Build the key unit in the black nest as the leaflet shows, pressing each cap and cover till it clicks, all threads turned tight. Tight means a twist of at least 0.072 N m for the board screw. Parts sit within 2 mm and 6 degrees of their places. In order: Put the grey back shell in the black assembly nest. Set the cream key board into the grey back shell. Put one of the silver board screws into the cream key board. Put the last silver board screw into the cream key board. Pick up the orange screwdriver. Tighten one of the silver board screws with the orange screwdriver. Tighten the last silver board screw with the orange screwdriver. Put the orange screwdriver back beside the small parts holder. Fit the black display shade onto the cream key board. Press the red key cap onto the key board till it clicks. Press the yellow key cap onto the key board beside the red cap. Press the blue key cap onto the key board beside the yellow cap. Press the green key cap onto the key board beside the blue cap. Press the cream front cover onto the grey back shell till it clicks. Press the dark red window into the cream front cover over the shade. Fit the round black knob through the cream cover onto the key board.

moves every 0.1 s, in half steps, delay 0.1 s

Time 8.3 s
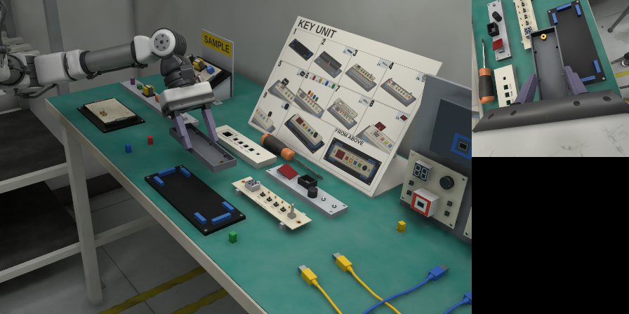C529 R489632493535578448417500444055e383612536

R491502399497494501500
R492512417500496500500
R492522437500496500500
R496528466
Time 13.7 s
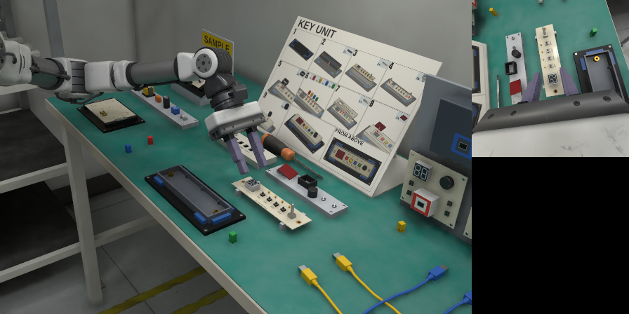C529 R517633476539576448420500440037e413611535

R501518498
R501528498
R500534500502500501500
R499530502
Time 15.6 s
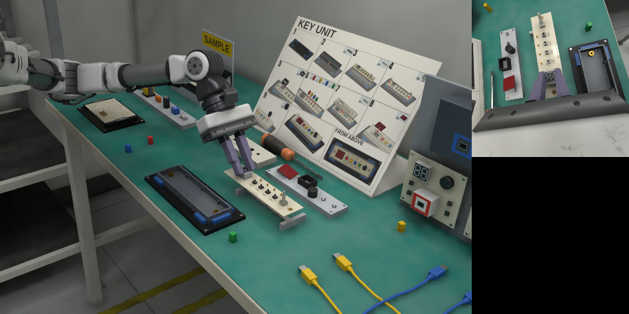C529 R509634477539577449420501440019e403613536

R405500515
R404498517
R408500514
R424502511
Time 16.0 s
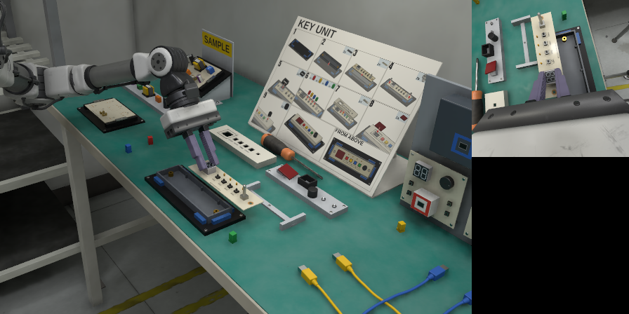C529 R490634481539577449420501440019e381616534

R444502508
R467510506
R485516504500500500500
R494512501
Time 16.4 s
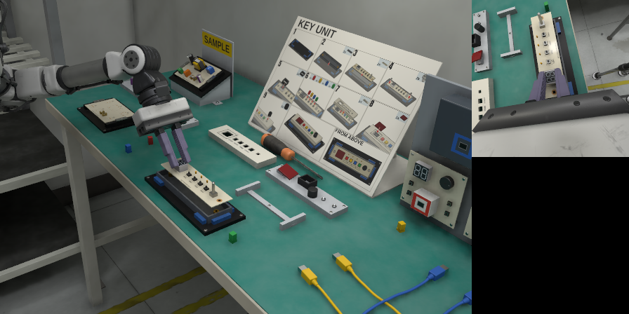C529 R479636482539577449420501440019e372616531

hold
hold
hold
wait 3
R499510502
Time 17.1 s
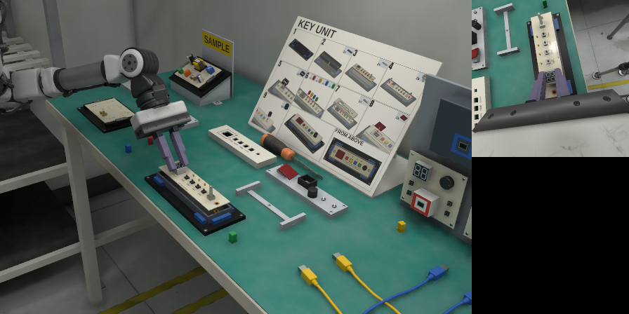C529 R479637482539577449420501440019e372617531

R497518501e493514488
R497520501
R500516500
R500510500
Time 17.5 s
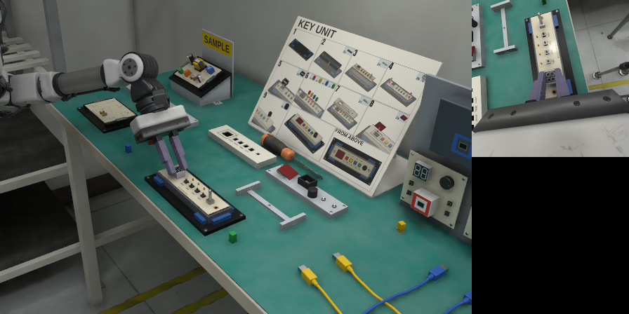C529 R478640482539577449420501440019e370619529

R500504500
hold
hold
R500502500500500500510
R500502500500500500508
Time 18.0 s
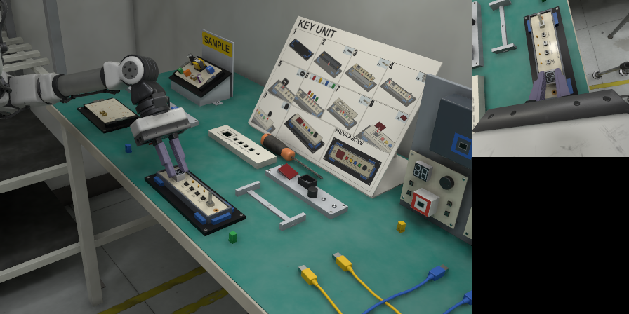C529 R478641482539577449420501440019e370619529

hold
R500500500
hold
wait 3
R500488500
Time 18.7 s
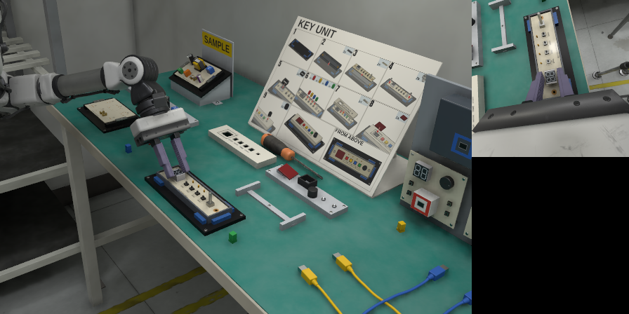C529 R478641482539577449420501440027e370619529

R503478499
R517476497503500502500
R535482495508500506500
R558492489512500511500
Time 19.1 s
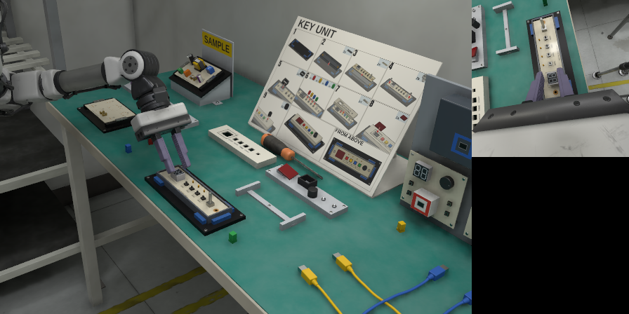C529 R481637482538578451420501440027e377616533

R578500485515500513500
R590504482520500514500
R597506482523500516497
R599504483523500516500
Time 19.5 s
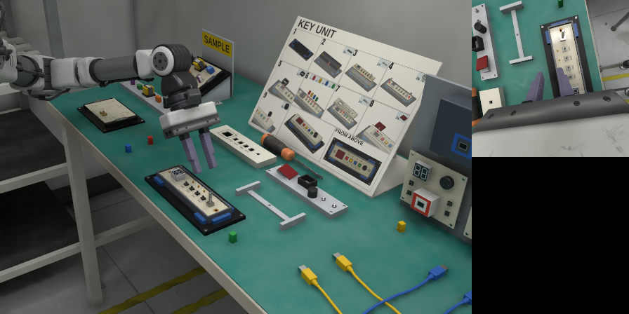C529 R498636479530587461420500440027e406606539

R601504484523500516500
R599502483521500515500
R599502483521500515500
R601502484524500514500
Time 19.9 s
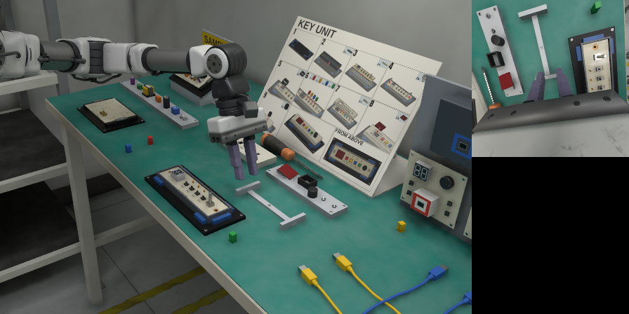C529 R519637475518595475420500440024e436594534

R601502484524498514500
R598502484523498516500
R594502487521500515500
R579502491519500511500
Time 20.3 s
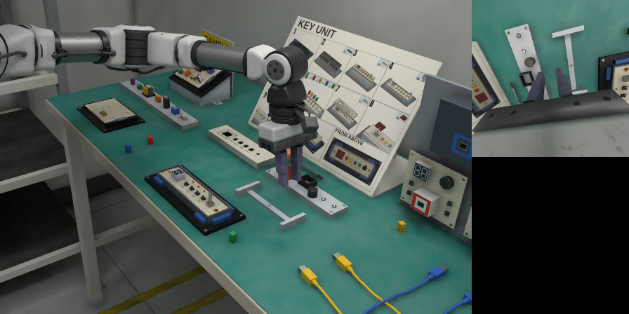C529 R540637471506599491420499440024e461584517

R559502495514500507500
R537508499508500506500
R519512501505500503500
R506510502
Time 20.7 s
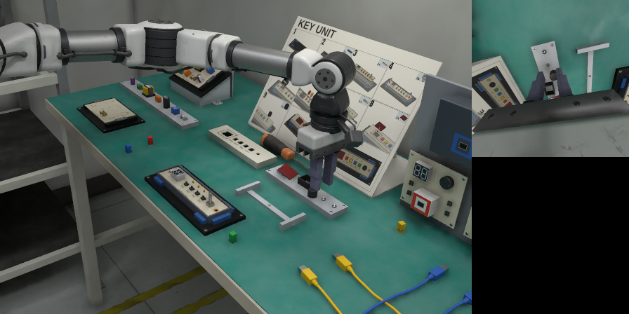C529 R552638469500600499420499440024e470580507

R502504501
hold
hold
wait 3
R501510496
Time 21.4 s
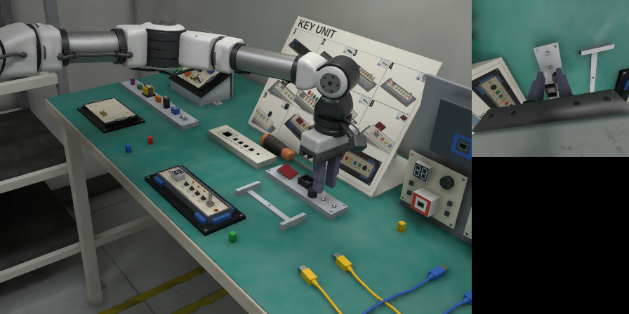C529 R552639469500600500420500440024e470581506

R502520494
R501526496
R501524498
R501516498
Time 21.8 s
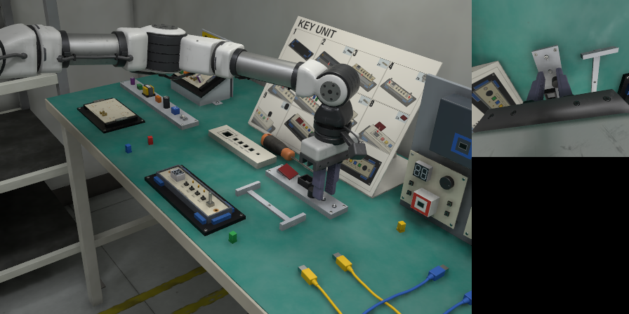C529 R552644468500600500420500440024e471583505

R500508500501500498476
hold
R500502500
hold
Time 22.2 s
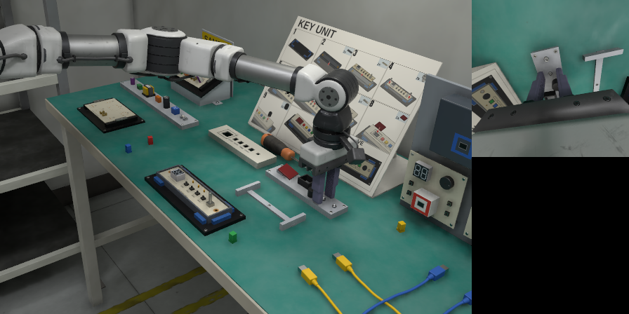C529 R552645468501600500420501440012e470583506

hold
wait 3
R500488500
R497474501
R482464505e490494518
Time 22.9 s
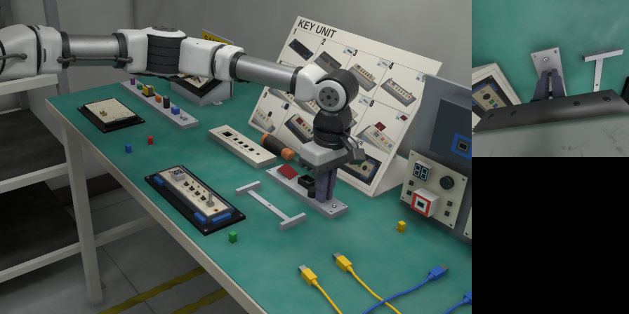C529 R552643468501600501420501440008e470582506

R463462511e475496536
R438476516499500502500
R418490521
R403500526
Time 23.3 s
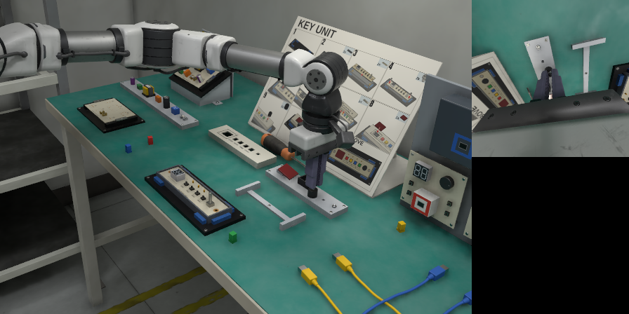C529 R542637471501600500420501440008e462582517

R396502528
R392502528499500502500
R392502528
R392502528
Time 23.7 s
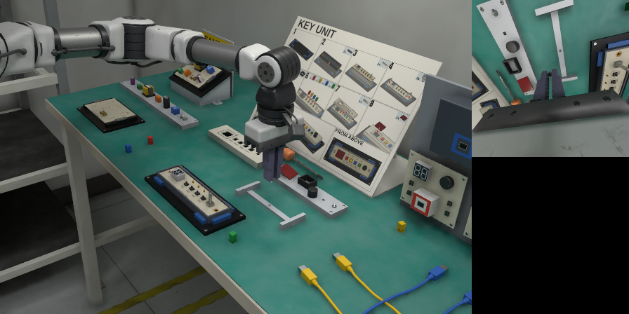C529 R520637477501600500420501440008e445584531

R390502529499500502500e407516551
R390500529e405516544
R393500529
R393500529
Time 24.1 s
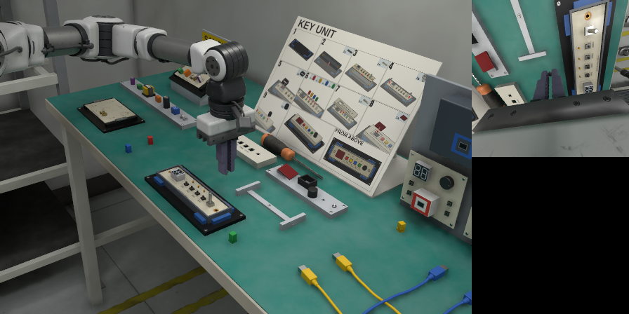C529 R497637483502600500420501440008e425587541

R396502528
R411502524
R433502517
R459508511499502502500
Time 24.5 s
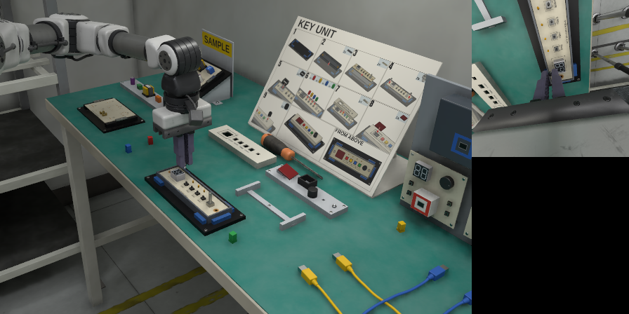C529 R477637488501600500420501440008e406587545

R478514507
hold
R497504501
Re501508498
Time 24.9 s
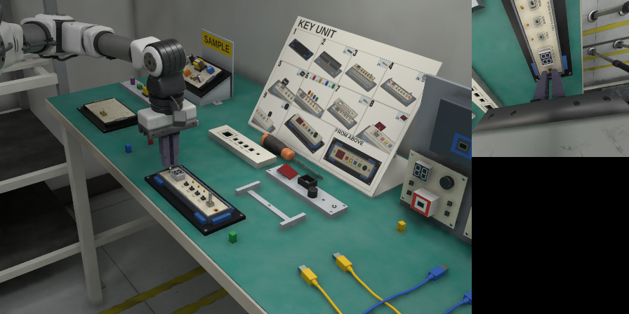C529 R473639489501600500419501441008e403588545

hold
hold
hold
hold
R502502501
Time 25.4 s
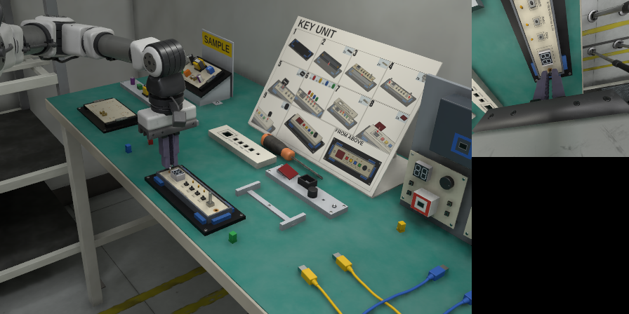C529 R473639489501600500419501441008e403589545

R503508499
R501512498503500499500
R501512498
R501510498
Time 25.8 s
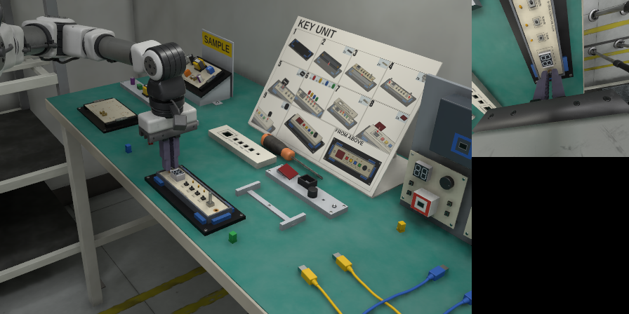C529 R473641489501600501419502441008e404589545

R500510500
R500508500
R500500500
hold
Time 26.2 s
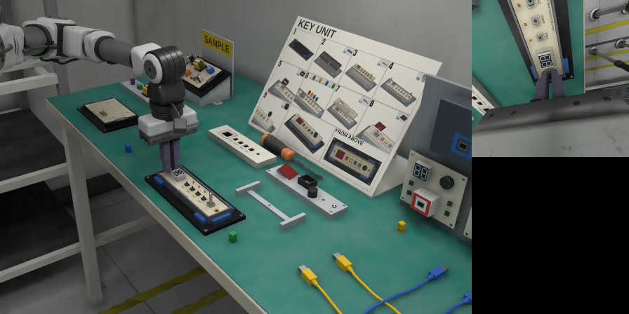C529 R473642489501600501419502441008e404589545

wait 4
R500500500500500500510
R500500500500500500507
hold
hold
hold
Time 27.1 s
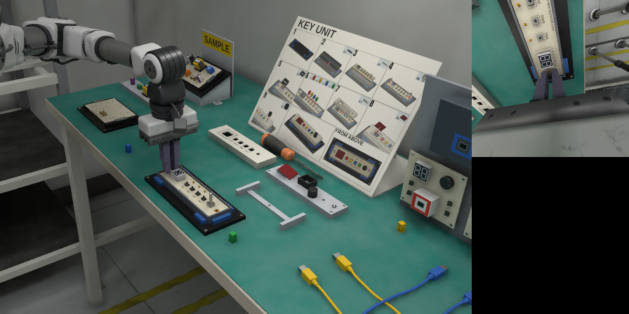C529 R473642489501600501419502441015e404589545

hold
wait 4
R503488499
R506476499
R522474493
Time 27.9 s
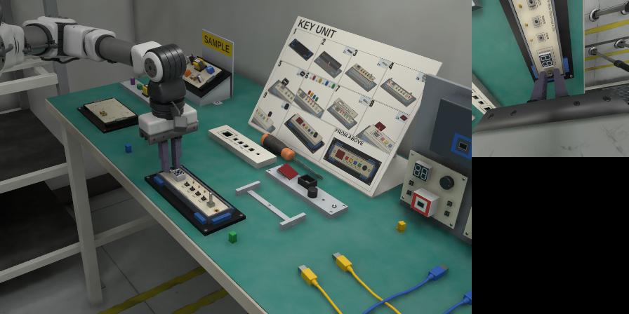C529 R474640489501600501419502441015e404588545

R546482486
R573492478
R592498471500498500503
R602500468
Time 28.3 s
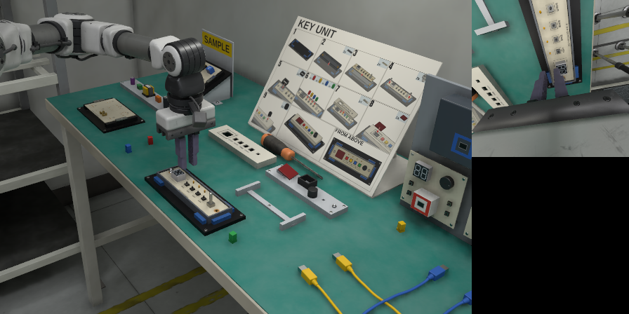C529 R488637485501600501420501440015e420586543

R606500466500500500500
R609500465e598500456
R610500466
R610502466
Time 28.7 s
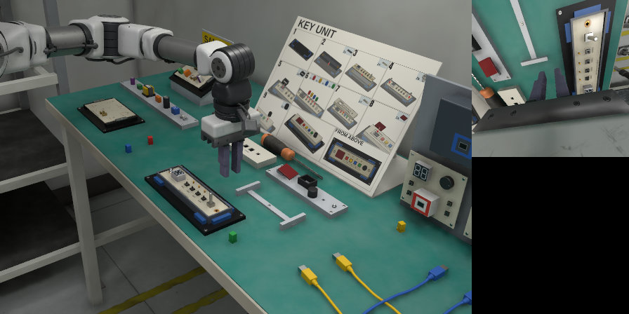C529 R511637477500600501420500440018e442585533

R610500466499500497503
R610500466
R610500466
R609500468501500498500
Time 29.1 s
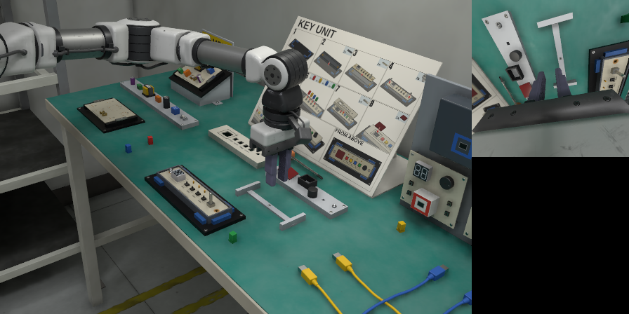C529 R534637470500600500420500440021e460583519

R606500468
R591500473
R572500479
R547504488
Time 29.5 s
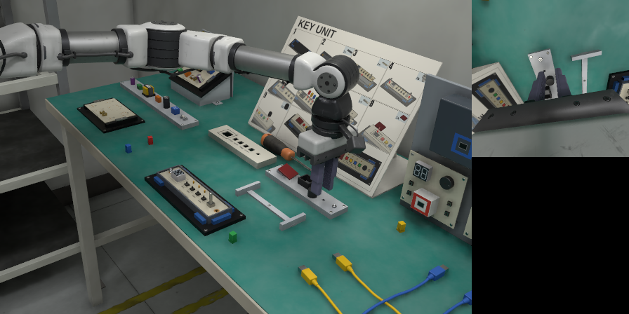C529 R553637464500600500420500440021e473580503

R525510495
R510510500
hold
hold
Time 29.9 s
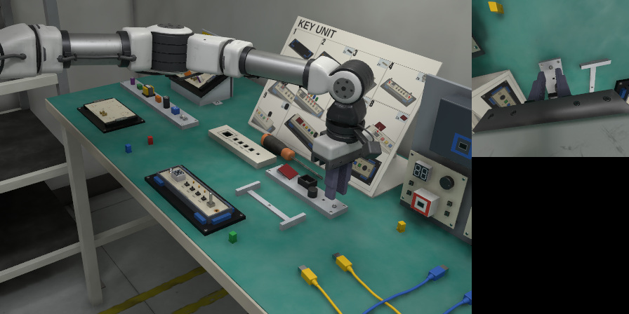C529 R557639463500600500420500440021e475580499

hold
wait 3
R500510500
R499522497
R499528497
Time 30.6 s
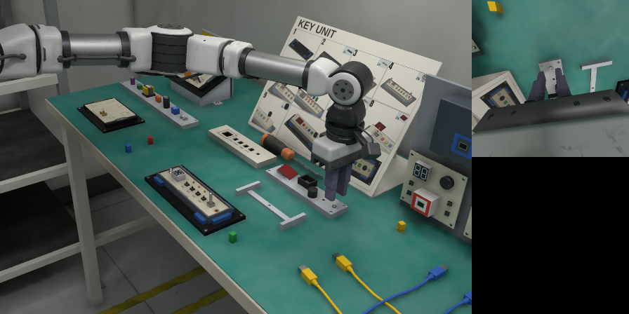C529 R557641463500600500420500440021e474581499

R501524498
R501516498
R500508500500500500479
hold
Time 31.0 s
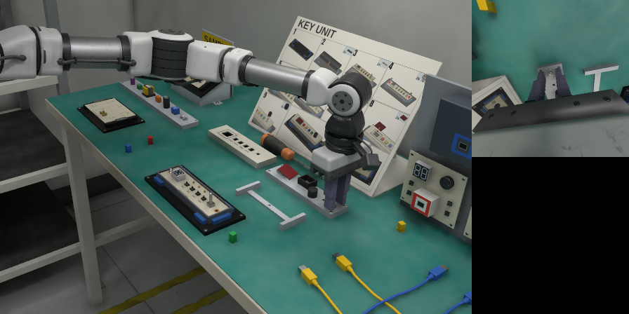C529 R557644462500600500420500440021e475583499

R500502500
hold
hold
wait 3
R500488500
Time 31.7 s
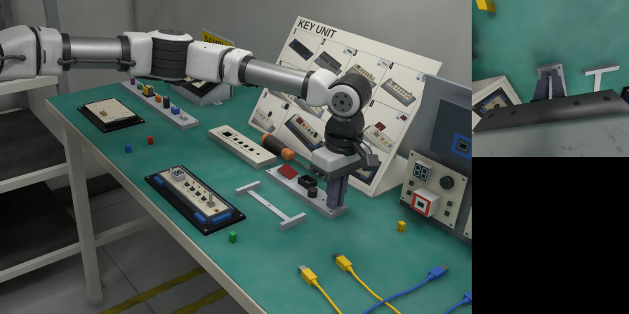C529 R557645463500600500420500440007e475583499

R496474499
R479462498
R460460495
R434470491e467504552
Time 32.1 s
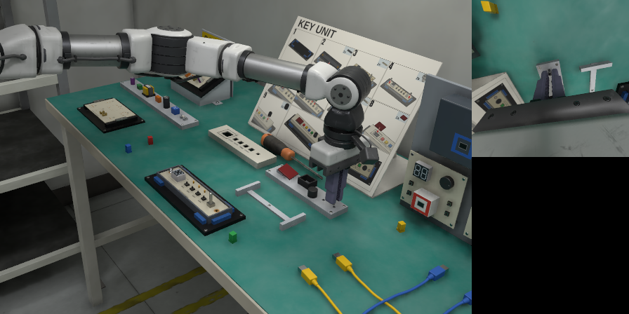C529 R554639462501600500420501440008e472580503

R411486488
R396496485499500502500
R389496485
R385494484
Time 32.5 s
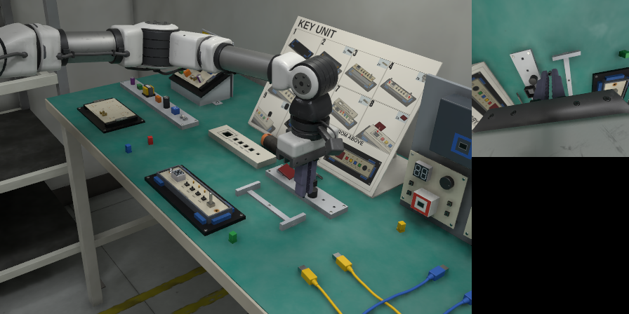C529 R535636459502600500420501440008e462583516

R385494484
R389496485
R396498485e456518536
R414502487
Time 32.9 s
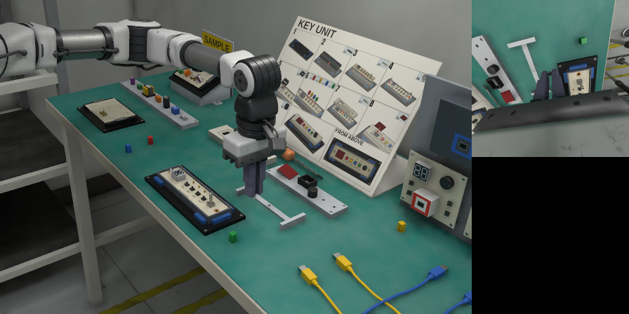C529 R511634456502600501420502440008e452585526

R434510491
R460522495
R485528497
R498518499
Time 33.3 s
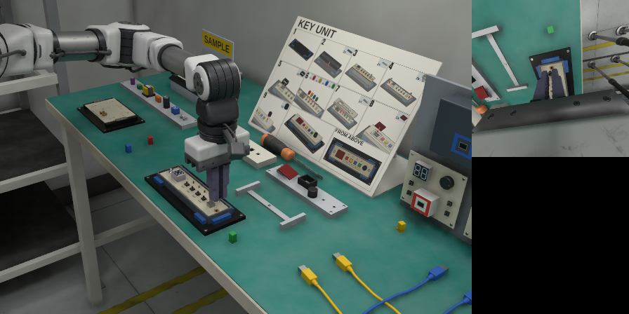C529 R499637455501600501420501440008e448588528

hold
R500502500
hold
hold
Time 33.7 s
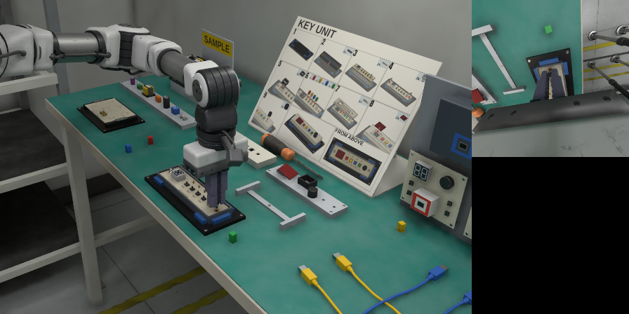C529 R499639455501600501420501440008e448589528

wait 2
R500502500
R500506500
R500510500
R500512500497500501500
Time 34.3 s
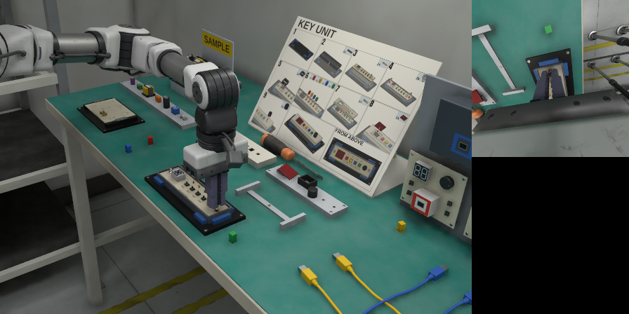C529 R499640454501600501420501440008e448589528

R500512500
R502510501500500500500
R503506499
R500500500500500500500
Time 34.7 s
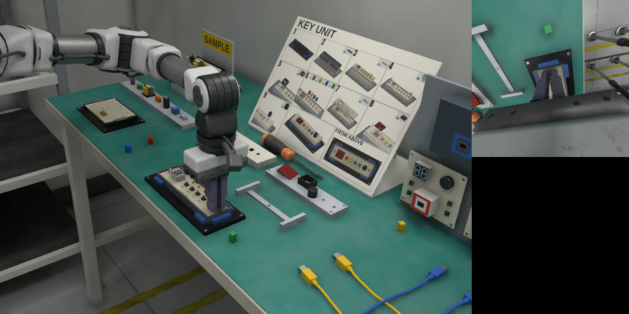C529 R499642455500600500420500440008e448590528

hold
hold
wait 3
R503500499500500500510
R503500499500500500507
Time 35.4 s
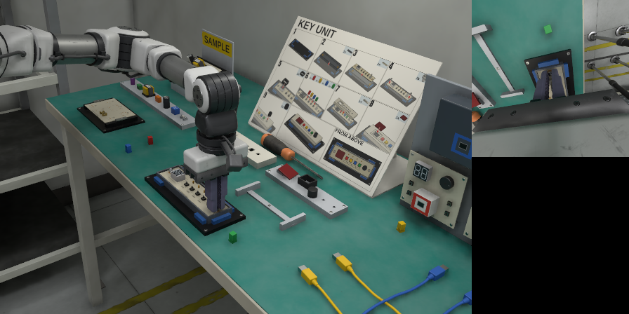C529 R499642455500600500420500440008e448590528

hold
hold
hold
hold
